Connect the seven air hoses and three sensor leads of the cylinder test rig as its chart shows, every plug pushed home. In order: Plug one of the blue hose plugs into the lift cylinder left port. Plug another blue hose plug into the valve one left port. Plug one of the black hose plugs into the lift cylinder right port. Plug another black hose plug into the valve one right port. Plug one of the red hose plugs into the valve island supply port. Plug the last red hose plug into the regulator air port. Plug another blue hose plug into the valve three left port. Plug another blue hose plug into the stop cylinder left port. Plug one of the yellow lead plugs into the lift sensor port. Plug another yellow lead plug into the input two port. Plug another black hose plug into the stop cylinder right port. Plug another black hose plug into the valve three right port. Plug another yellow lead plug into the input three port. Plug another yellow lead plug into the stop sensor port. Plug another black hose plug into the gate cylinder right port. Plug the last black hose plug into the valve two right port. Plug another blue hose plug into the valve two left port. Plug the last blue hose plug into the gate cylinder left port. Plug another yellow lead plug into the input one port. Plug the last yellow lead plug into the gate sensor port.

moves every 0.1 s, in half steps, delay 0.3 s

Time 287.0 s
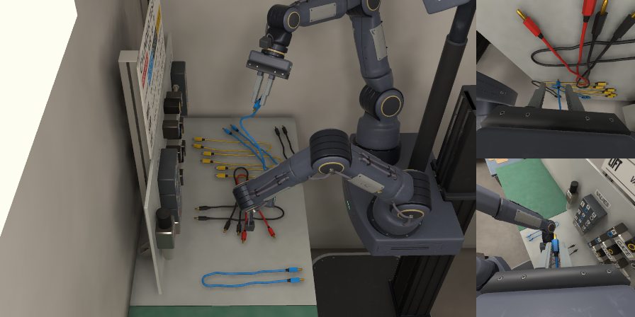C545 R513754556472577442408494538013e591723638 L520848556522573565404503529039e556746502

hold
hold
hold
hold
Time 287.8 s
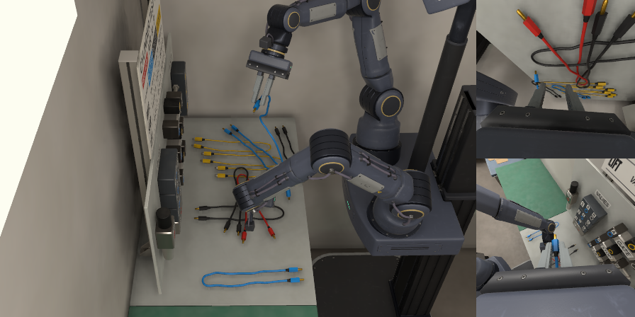C545 R513754556472577442408494538013e591723638 L520848556522573565404503529039e556746502

hold
hold
hold
hold
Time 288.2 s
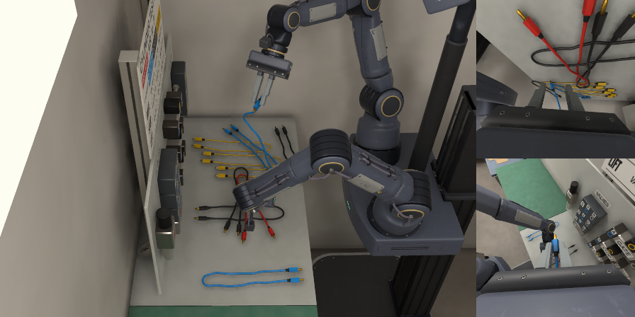C545 R513754556472577442408494538013e591723638 L520848556522573565404503529039e556746502

hold
hold
hold
hold
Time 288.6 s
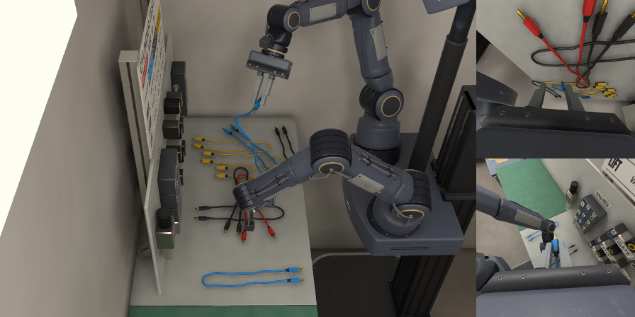C545 R513754556472577442408494538013e591723638 L520848556522573565404503529039e556746502

hold
hold
hold
hold
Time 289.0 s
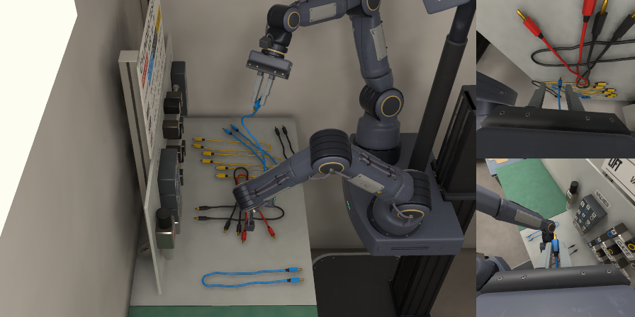C545 R513754556472577442408494538013e591723638 L520848556522573565404503529039e556746502

hold
hold
hold
hold
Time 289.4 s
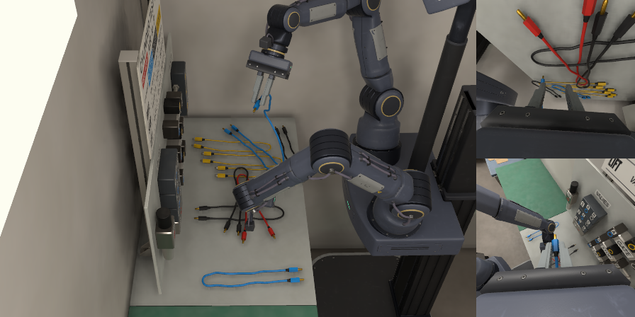C545 R513754556472577442408494538013e591723638 L520848556522573565404503529039e556746502

hold
hold
hold
hold
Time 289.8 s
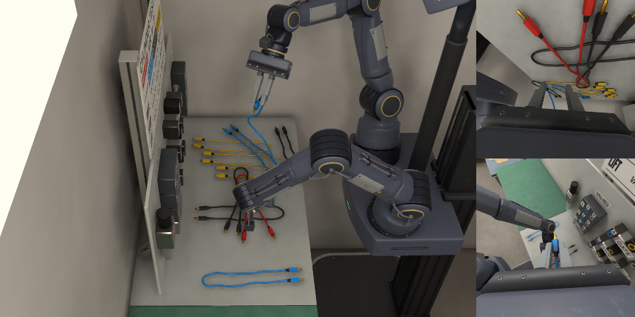C545 R513754556472577442408494538013e591723638 L520848556522573565404503529039e556746502

hold
hold
hold
hold
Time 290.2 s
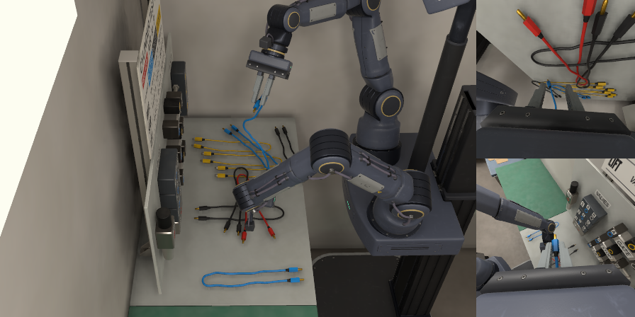C545 R513754556472577442408494538013e591723638 L520848556522573565404503529039e556746502

hold
hold
hold
hold
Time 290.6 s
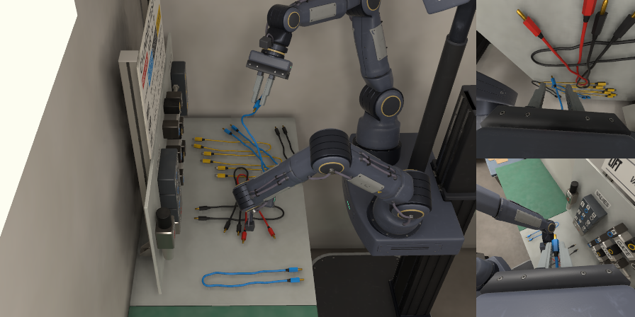C545 R513754556472577442408494538013e591723638 L520848556522573565404503529039e556746502

hold
hold
hold
hold
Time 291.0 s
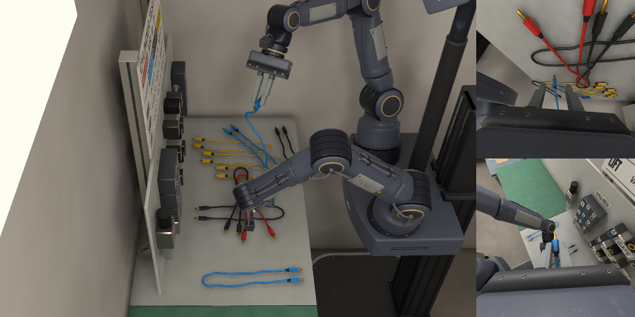C545 R513754556472577442408494538013e591723638 L520848556522573565404503529039e556746502

hold
hold
hold
hold
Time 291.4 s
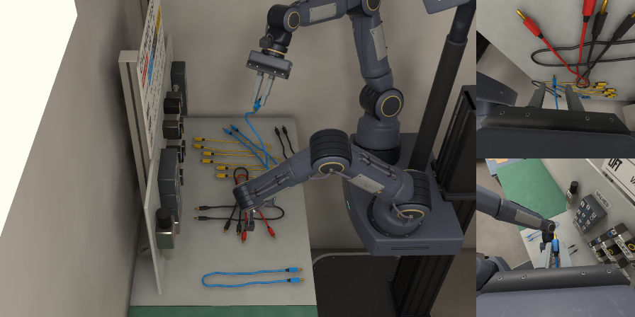C545 R513754556472577442408494538013e591723638 L520848556522573565404503529039e556746502

hold
hold
hold
hold
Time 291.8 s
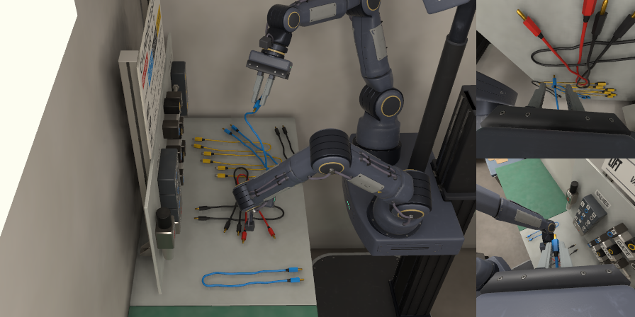C545 R513754556472577442408494538013e591723638 L520848556522573565404503529039e556746502

hold
hold
hold
hold
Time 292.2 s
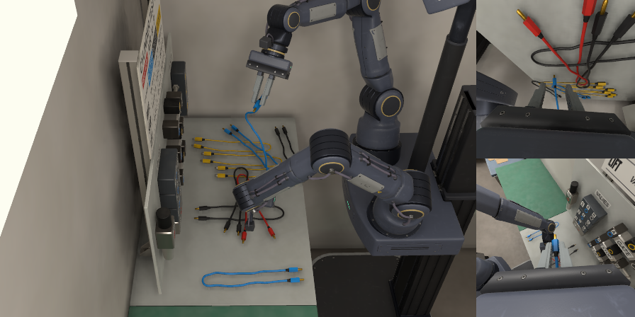C545 R513754556472577442408494538013e591723638 L520848556522573565404503529039e556746502

hold
hold
hold
L506506515498500499500
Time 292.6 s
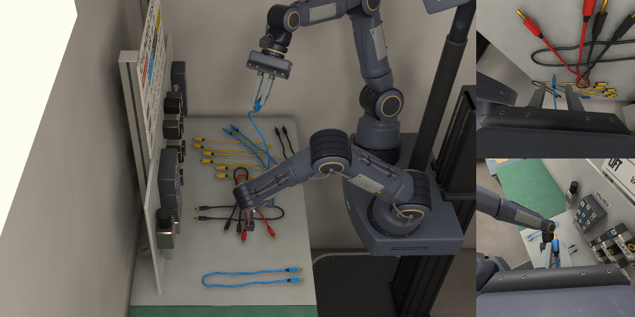C545 R513754556472577442408494538013e591723638 L520848556522573565404503529039e556746502

L509512533494500498500
L518522558489500494500
L524528573485500493500
L527534578483502492500
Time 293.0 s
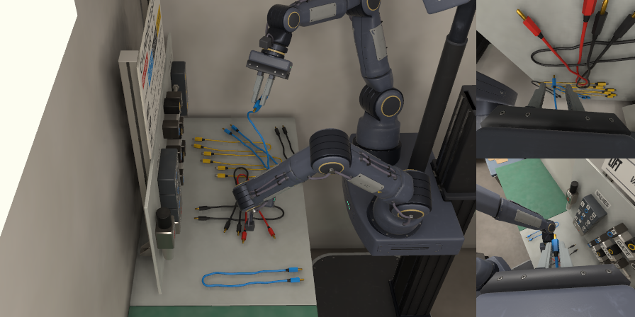C545 R513754556472577442408494538013e591723638 L520848557522573564404504528039e556746503

L523534570487500494500
L522538559493500497500
L519538541497500497500
L514528524
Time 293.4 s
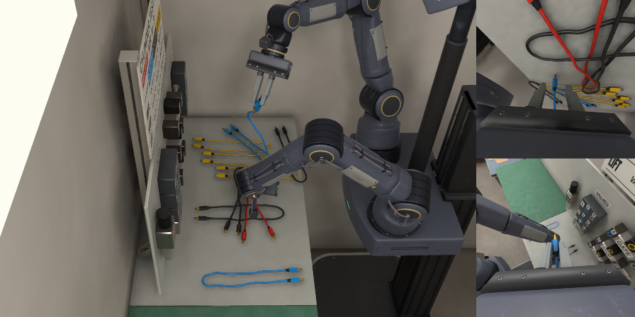C545 R513754556472577442408494538013e591723638 L524854571526578557405511528039e553747515

L509518515
L505508507
hold
L501500498
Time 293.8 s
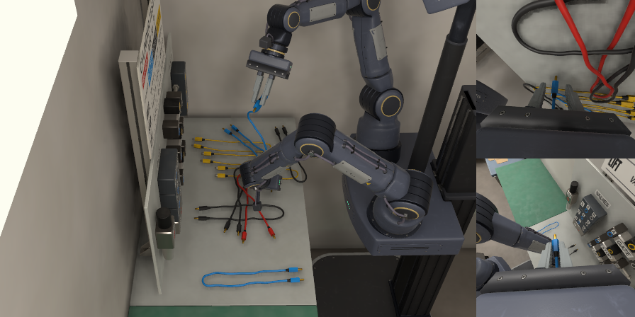C545 R513754556472577442408494538013e591723638 L528862581528579554405515528039e550752523

L501500498499500502461
hold
hold
hold
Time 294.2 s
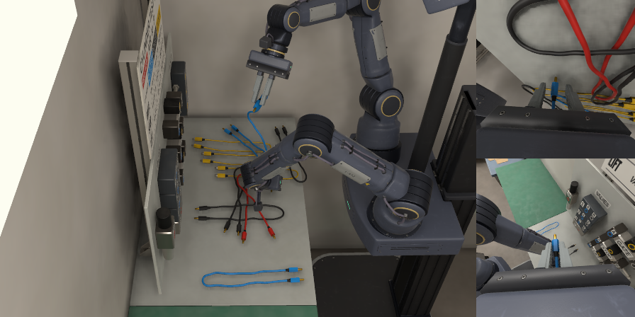C545 R513754556472577442408494538013e591723638 L528863582528579554405514528039e549753523

L503498500
hold
hold
hold
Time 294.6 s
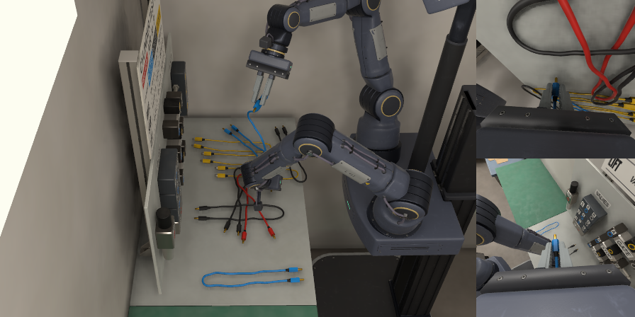C545 R513754556472577442408494538013e591723638 L528863581528580553405514528012e549752523

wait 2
R500510503502506501500 L497490487497504503500
R498524506504512501500 L491478472494510508500
R493546512507522501500 L479464450487520516500
R489564517510532500500 L469454434482528522500
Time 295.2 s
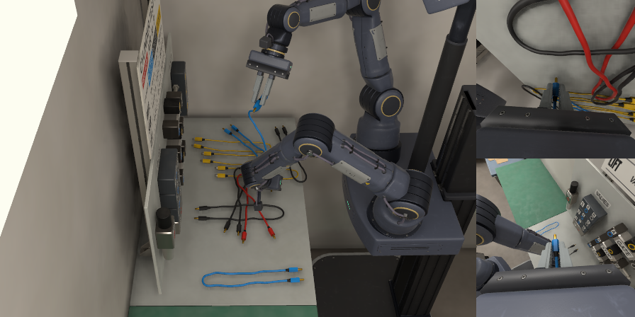C545 R513754556472577442408494538013e591723638 L528863582528580553405514528012e549752523

R482582522511538499500 L460444419482532529500
R478588524510540498500 L458440415481534533500
R477592525507540498500 L458438412481534533500
R476590524507540498500 L458438418480534535500
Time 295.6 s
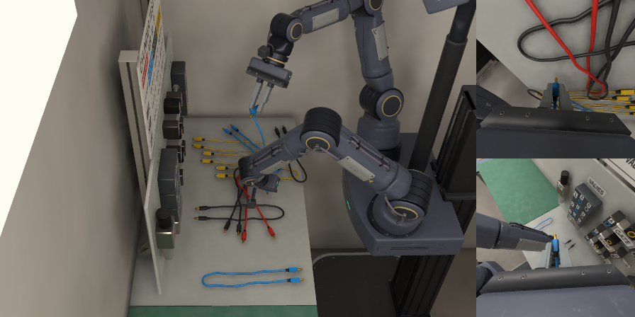C545 R511763558463579451414492551013e593722638 L524857572525586544408507539012e554746523

R475584521508536499500 L459438423481532536500
R472584519508536499500 L458434428481534536500
R472584513507534501500 L456432434481532536500
R468582508504532501500 L453432444481530536500
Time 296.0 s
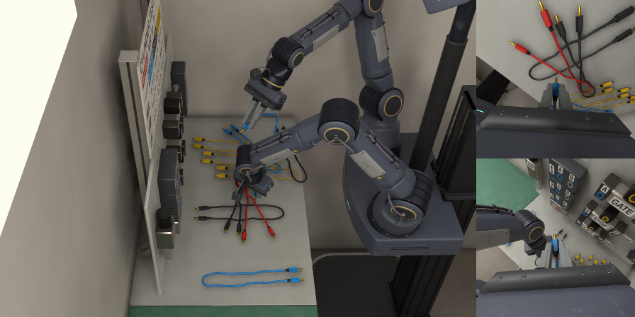C545 R506782563453582467432490572013e591721635 L515844555512596527420493560012e564736519

R466582501502532504500 L448430453483530537500
R463580496502532507500 L446430462483528537500
R462578493504532508500 L445428466484526539500
R459578493502532510500 L447428467486526540500
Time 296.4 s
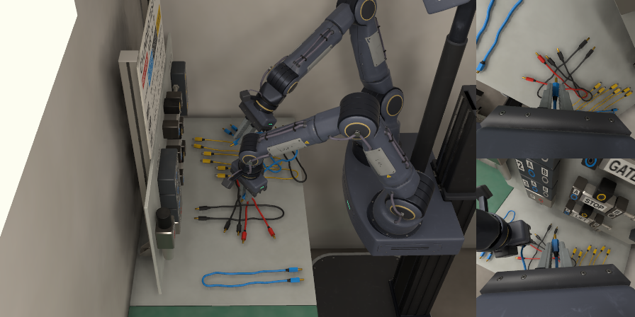C545 R500800566447584484451486586013e584723625 L505830541490599514440483578012e574729515

R459578493501530511500 L453430470486526540500
R459576493501530511500 L456430472487526541500
R457566493503526515500 L456428475489526545500
R452554492503520518500 L459432477491524544500
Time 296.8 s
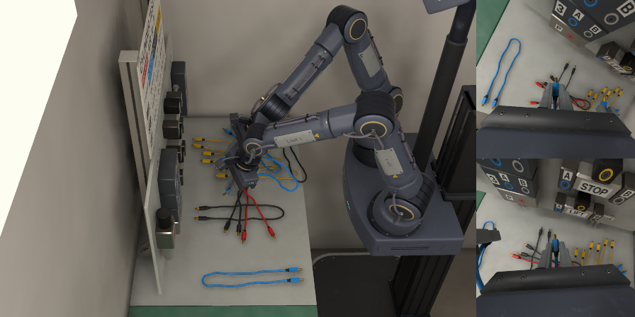C545 R491818565441581499473482595013e576727608 L493816533465594507463479590012e582725511

R447540496505514519500 L452442487490520541500
R446526497505508519500 L443458495491516534500
R452512500500502516500 L438476501491510524500
R460506501498500512500 L443488503492504514500
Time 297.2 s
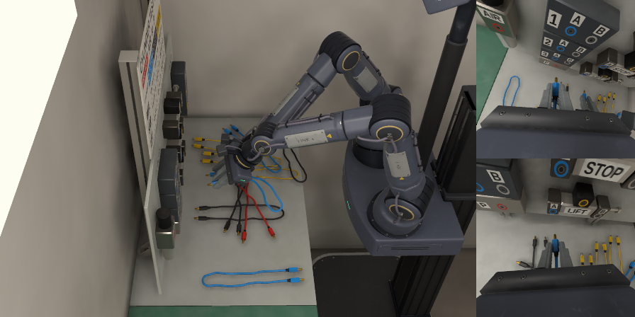C545 R481832564434575512493479597013e571736587 L484801527440579509487479597012e589722506

R475502503498500506500 L461494504494502508500
R489500501497500503500 L478496502
R497496500 L492496501499500502500
hold
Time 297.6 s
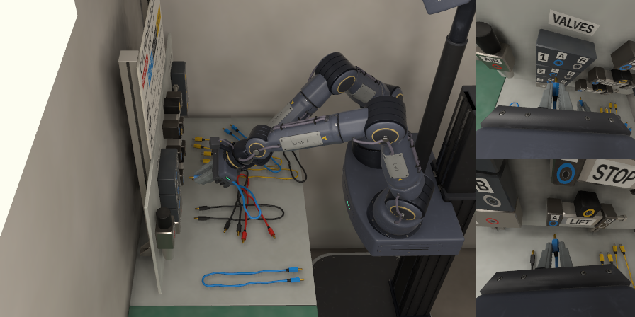C545 R471836563427567515499477597013e568744577 L471795526427568509498484599012e585724507

R500498503
hold
hold
hold
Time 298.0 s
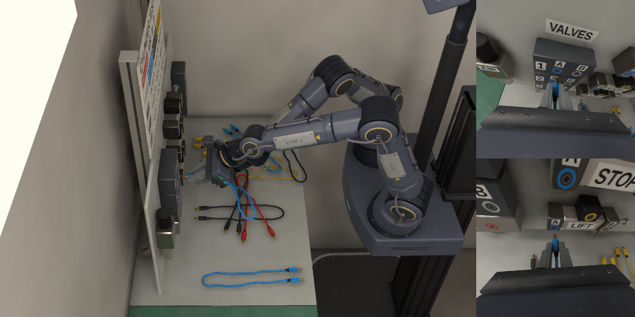C545 R469836563426566514499478597013e567745577 L468795527426567509499486599012e582725508

R501496498 L502496501
R498492499 L499494502
R496490499 L496492502
R494492501 L493494502
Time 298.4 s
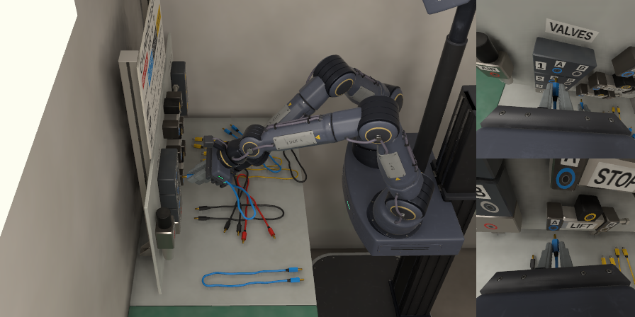C545 R469836563426566514499478597013e567746577 L468795527426567509499486599012e582725508

R493496499 L492496501
R492498501 L492496501
R490498500 L490496502
R490498502 L490498502
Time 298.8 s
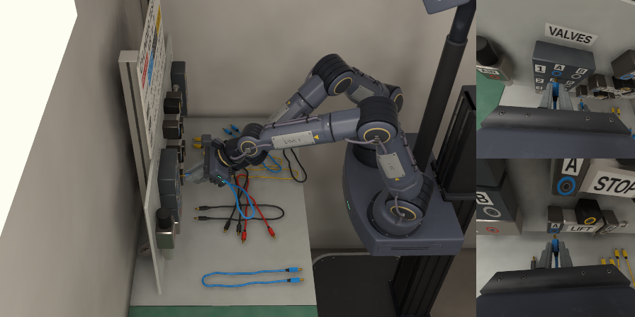C545 R468835563426566515499478597013e566745578 L466794527426567509499486599012e581725508

R490498502 L492498501
R492498501 L492498501
R490498502 L489500501
R487500503 L487500500
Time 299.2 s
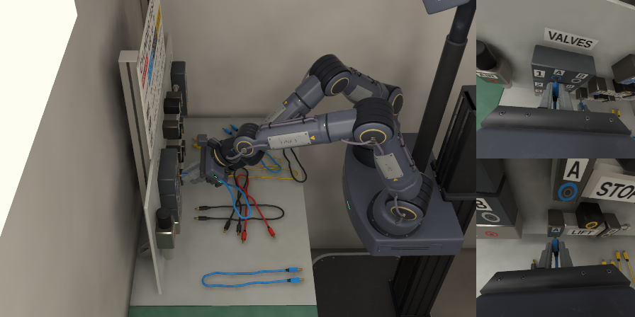C545 R465835562426566514499478597013e565746579 L464794527426567509499486599012e579726508

R483500502500500500500 L486500502
R482500503 L484500500
R482500503 L483500502
R479500504 L479500501
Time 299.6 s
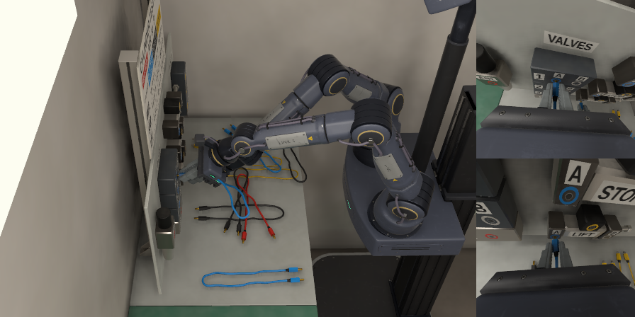C545 R464835562427566514499478597013e563747580 L462794526426567509499486599012e578727508

R475500503 L476500501
R472500503 L472500500
R475500503 L476500501
R475498503
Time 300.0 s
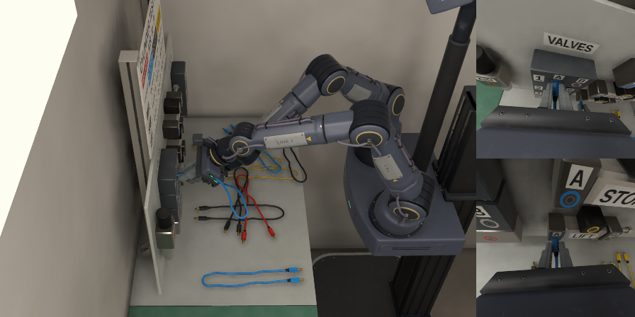C545 R463835562428567515499477597013e561748581 L461794526427568509499486599012e576728508

L474500500
hold
hold
R486498504 L487500500
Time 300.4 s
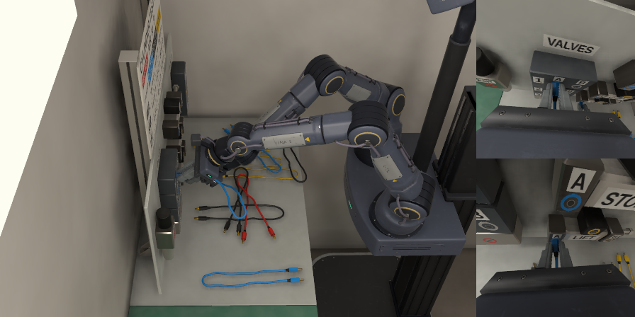C545 R462835562428568515499477597013e560749582 L461794526427568509499486599012e575729508

R495500503499500504510 L497500500499498504511
R497498503499500504500 L499500502
hold
hold
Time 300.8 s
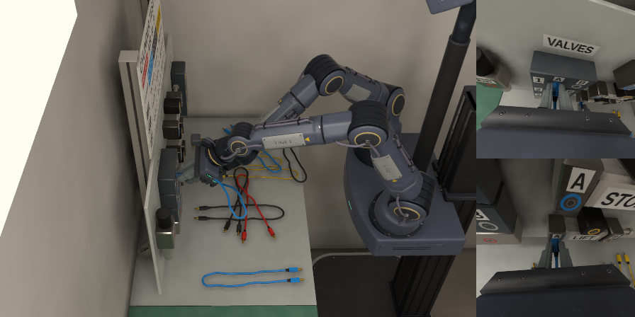C545 R462835562428568515499478597013e560749582 L461794526427568509499486599012e575729508

hold
hold
hold
R503498503
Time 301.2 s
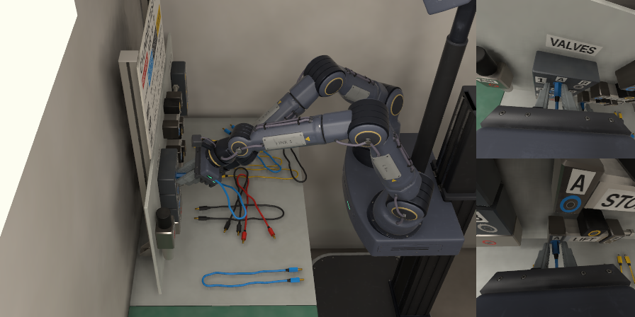C545 R461835562427567515499478597023e561749581 L461794525426567508498486599022e576728508

hold
hold
R502500504
hold
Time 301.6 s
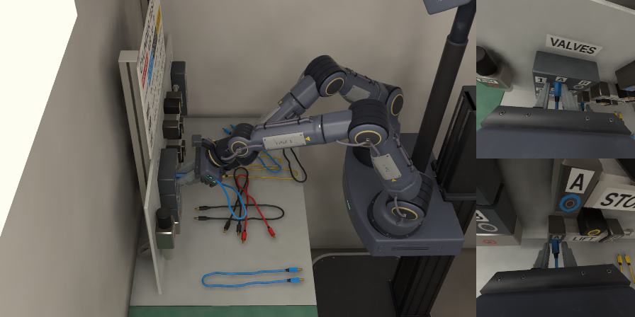C545 R461835562427566514499478597023e561748580 L461794525426567507498486599022e577728508

hold
R513488500497500500500 L507492508502502501500
R525478497496500499500 L515484507502502501517
R548462495492496501500 L533472501503500500500
R566454491487488500500 L551462497505498497500
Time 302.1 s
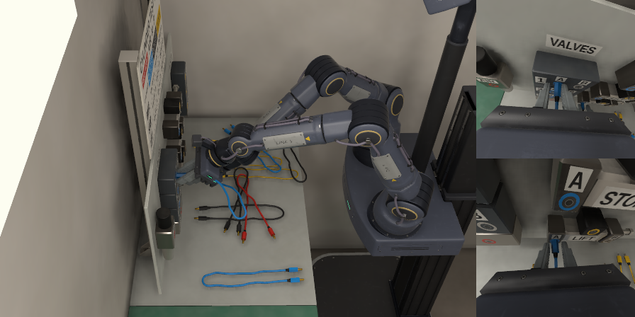C545 R462835563427566514499478597023e561748580 L461794525426567507498486599022e577728509

R583454490486474499500 L569460494505494491500
R597462488484460497497 L581464496507488485500
R605472487485450496500 L591472496509484476500
R608482487486444492500 L596482492511482470500
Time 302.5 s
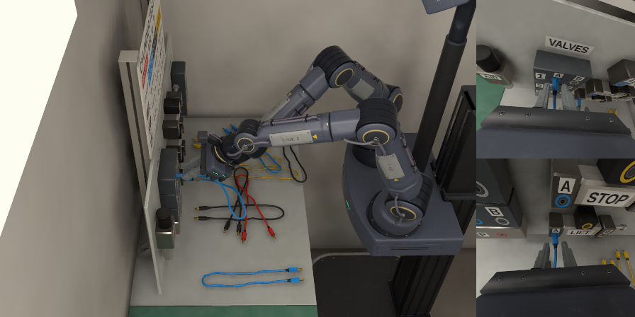C545 R470829561426567508495483599023e569740583 L466789526427567509498484599023e583725506

R602496482489444491500e561476498 L597490491512482469500
R594512478492442494500e533488501 L594498491512480469500
R583532470497442495500 L587514488509480469500
R575548468497444495500e474510497 L579532484509482469500
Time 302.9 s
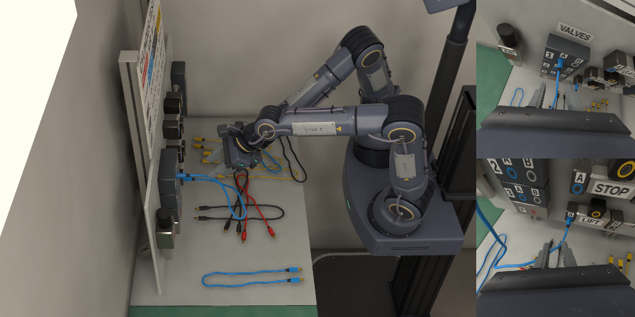C545 R491822558431569476462494593020e586728587 L484783524437577507485479597039e596721503

R573560466498442493500e460520486 L572550481509482469500
R571566470499442494500 L567558477510480472500
R568576473500440497500 L566562476507478472500
R562578478498442499500 L564560477507478472500
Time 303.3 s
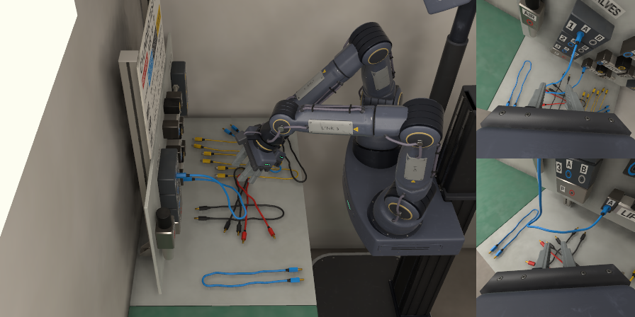C545 R509828552451570448428501570020e589727587 L502786521454589506467477592039e604720498

R548576482497446500500e427558472 L565558480510478472500
R527570483496450502500e429564474 L566556481510476472500
R480552489497464503500e433564485 L566556481511476473500
R433534497497480503500e438560497 L568554483511474473500
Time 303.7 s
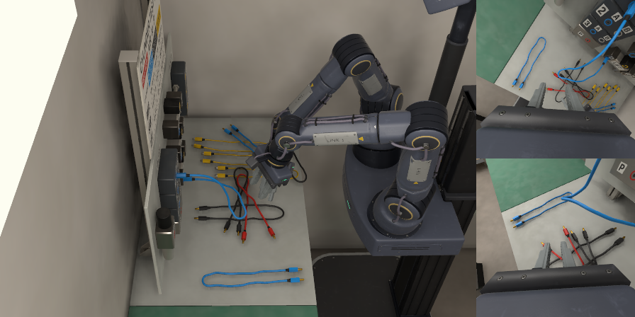C545 R523843546478571433406503534020e577734583 L516799516471596506450480584039e606720497

R403518502497492503500e443556503 L562548483512474476500
R397512504497496503500e447554506 L557542487512478479500
R419506504 L542530493510482485500
R451502504 L527516496506488489500
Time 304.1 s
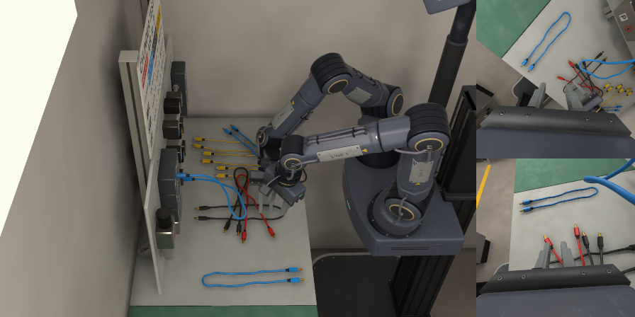C545 R520854544495569428400502508020e563747579 L529811512489599511432485572039e606720495

R475500503499502502500 L514506498
L507502501
hold
hold
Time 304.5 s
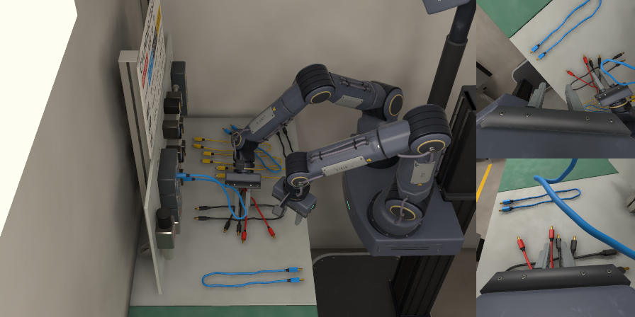C545 R503857544496568427400501506020e555756581 L538818510499599517422489561039e606720495

hold
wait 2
R500498500
hold
hold
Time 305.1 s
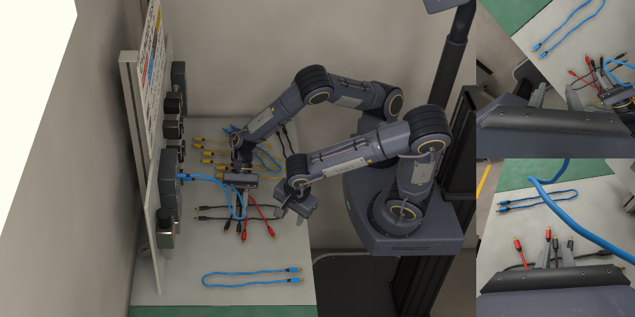C545 R502857544495568427400500507020e554756581 L538818510500599517421489561039e606720494

hold
R503508497502500501500
R503518490
R502532481503500500500
R501540480504502501500
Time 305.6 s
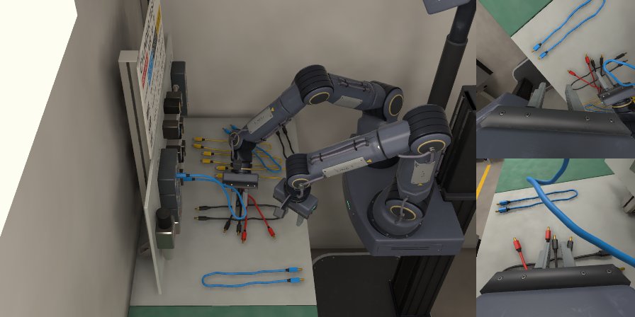C545 R502857544495568427400500507020e554756581 L538818510500599517421489561039e606720494

R501536483
R502524488
R501512496500500500500
hold
